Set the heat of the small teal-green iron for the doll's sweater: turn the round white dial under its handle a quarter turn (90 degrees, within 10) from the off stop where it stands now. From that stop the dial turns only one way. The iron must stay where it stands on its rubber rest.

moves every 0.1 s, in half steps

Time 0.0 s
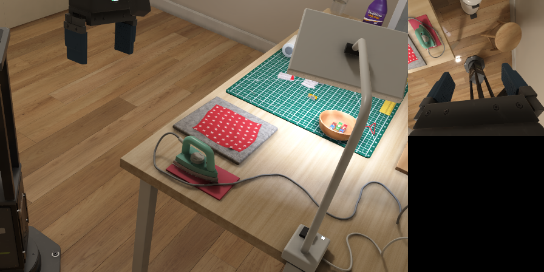C537 R470597423503598480439486422094

R500500500500500500496
R507506506499498496500
R517518515497496487490
R532532527495492480500
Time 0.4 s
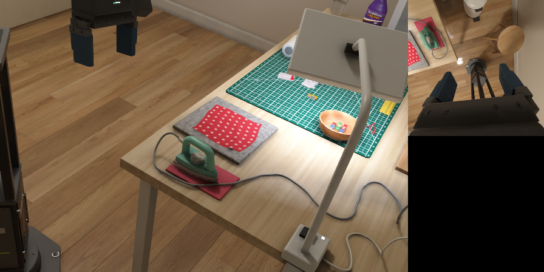C537 R473600426509597479440489421084

R544544537495490474490
R552556545496488470500
R558564553496486470492
R561570558497486472500
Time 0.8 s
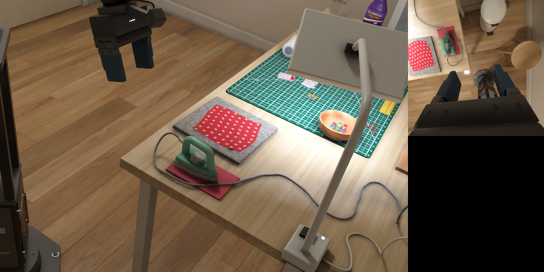C537 R483610434528593478445497417068

R559572558500488477492
R557576557503488482500
R555578555503488488500
R555582550504488493500
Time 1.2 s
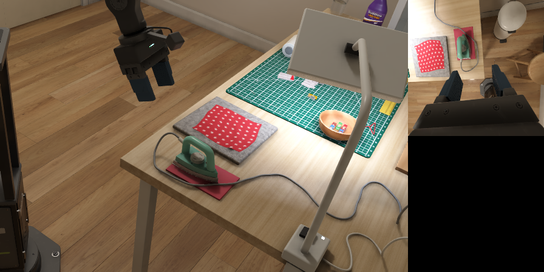C537 R495626446542589482452504412060

R554584544503490497500
R550580537502492501500
R544572527503492505500
R535556516
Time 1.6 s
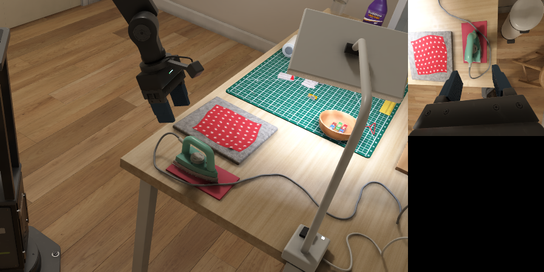C537 R505643454543589486458506409060

R526542509501496502500
R517524505
R508510502
hold
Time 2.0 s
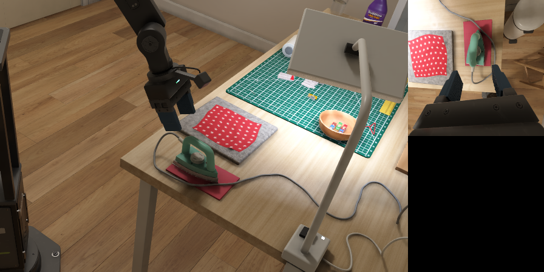C537 R509649455542590488460506409060

hold
R512504493503500511497
R528510489506500522493
R536516489508500531500
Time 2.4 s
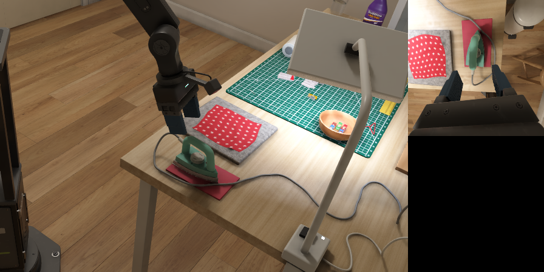C537 R513650454532594490459504409060

R538520490509500534489
R534528489511500536500
R527538491511500534500
R520548495509500527500
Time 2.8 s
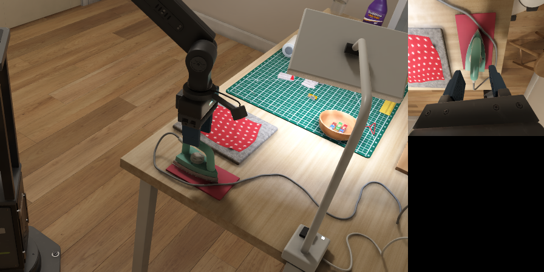C537 R520657452507600498459501409049

R514556495507500521500
R507556498503500511500
R502548499
R502536501
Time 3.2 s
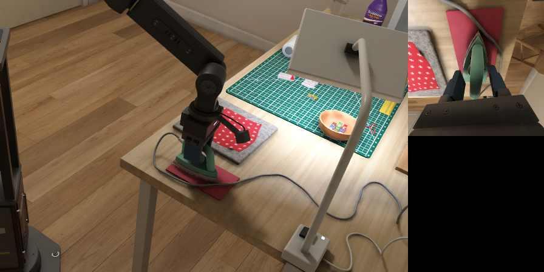C537 R521668452500600500459500409049

R502526499
R500514500
hold
hold
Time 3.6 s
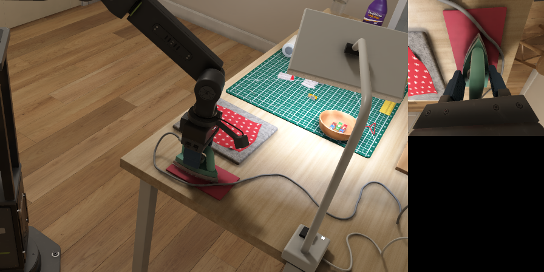C537 R521671452500600500459500409049

hold
R500500500500500500479
hold
hold
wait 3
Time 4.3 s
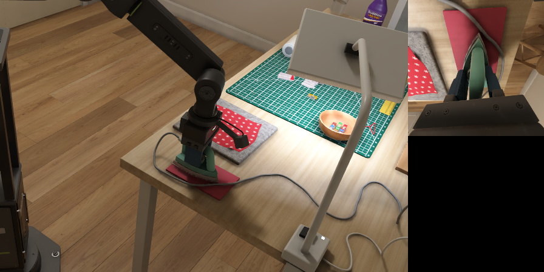C537 R521671452500600500459500409037

hold
hold
R500500500500504500495
R500500500500526500500
R500500500500550500500
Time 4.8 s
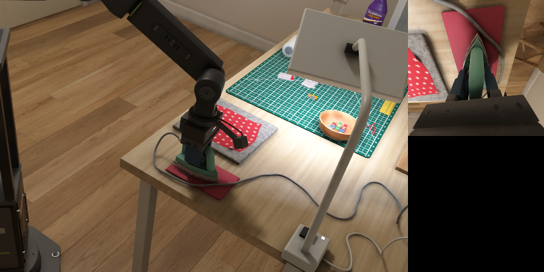C537 R521671452500600500452500412032

R500500500500562500500
R500500500500562500500
R501500498500544500500
R501500498500522500510
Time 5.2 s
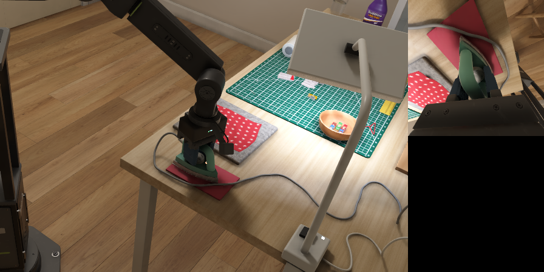C537 R521671452500600500421500439032

R501500498500508500508
hold
hold
hold
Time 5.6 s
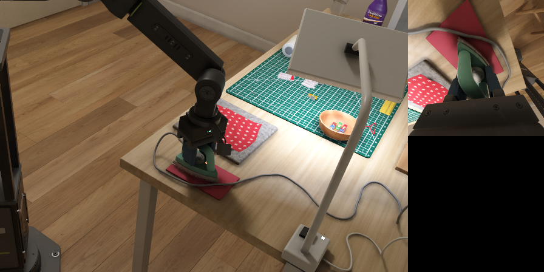C537 R521671452500600500419500442040

hold
R500500500500494500500
R500500500500466500500
R500500500500438500500
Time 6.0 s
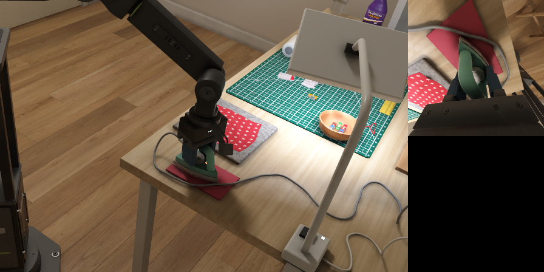C537 R521671451500600500425500434040

R500500500500430500500
R500500500500438500500
R500500500500464500500
R500500500500488500500
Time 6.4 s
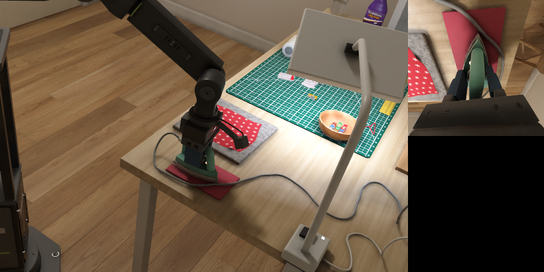C537 R521671451500600500458500409040

hold
R500500500500500500488
hold
hold
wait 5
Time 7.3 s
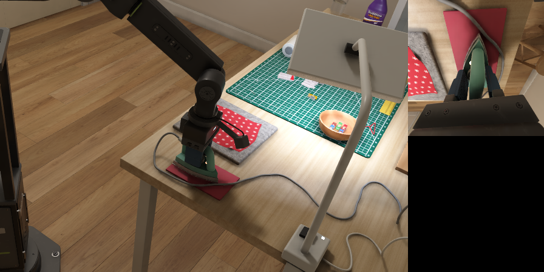C537 R521671451500600500459500409032

hold
hold
R499500502500504500495
R499500502500526500500
R500500500500550500500
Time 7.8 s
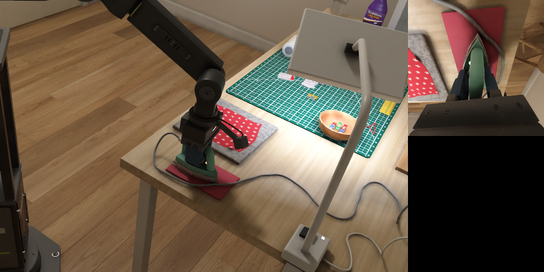C537 R521671452500600500452500412032

R500500500500564500500
R500500500500564500500
R500500500500544500500
R498500499500522500510
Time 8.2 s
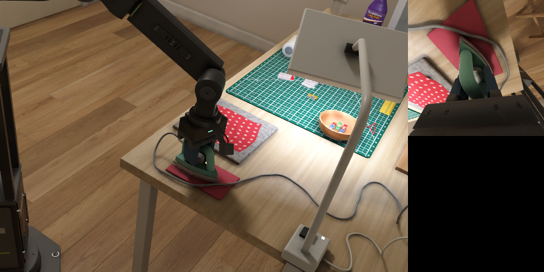C537 R521671452500600500421500439032

R498500499500508500509
hold
hold
hold
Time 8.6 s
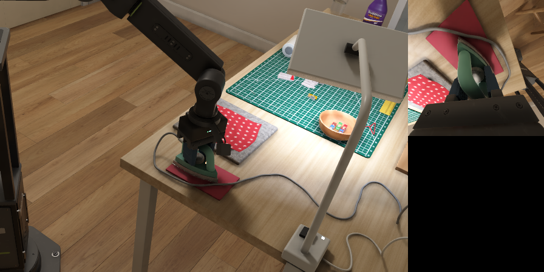C537 R521671452500600500419500442039

hold
R500500500500494500500
R500500500500466500500
R500500500500438500500
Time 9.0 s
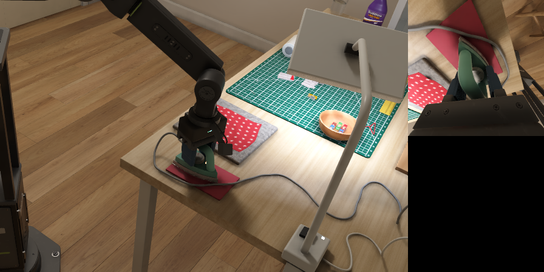C537 R521671452500600500421500438041

R502500501500430500500
R500500500500438500500
R500500500500462500500
hold
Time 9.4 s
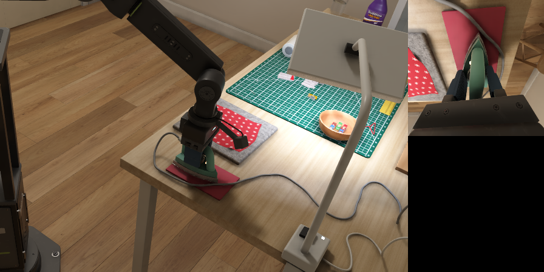C537 R521671452500600500459500409041

hold
R500500500500502500488
hold
R500500500500500500500
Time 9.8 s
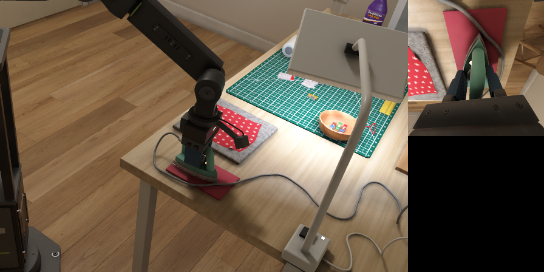C537 R521671452500600500459500409041

hold
hold
R500500500500500500494
R500500500500504500500
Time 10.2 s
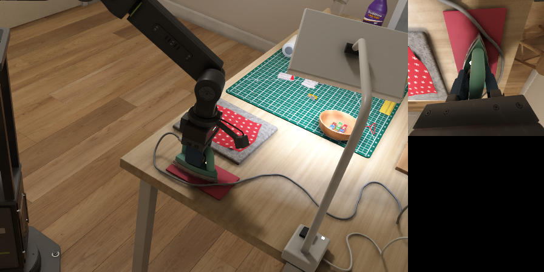C537 R521671451500600500459500409032

R500500500500526500500
R500500500500550500500
R500500500500564500500
R500500500500564500500
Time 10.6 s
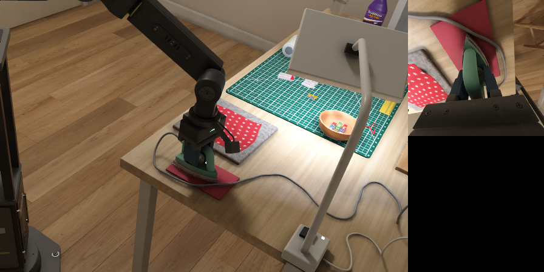C537 R521671452500600500429500430032

R500500500500544500500
R500500500500522500500
hold
hold
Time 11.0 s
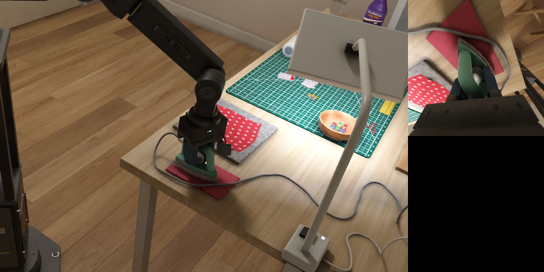C537 R521671452500600500419500442032

R500500500500500500511
hold
hold
hold
hold
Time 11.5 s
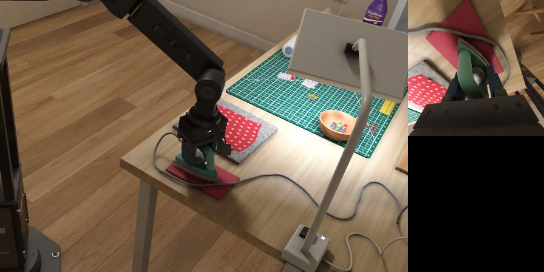C537 R521671452500600500419500442043

hold
R500496500500500500509
R500478500
R498454499500500500515
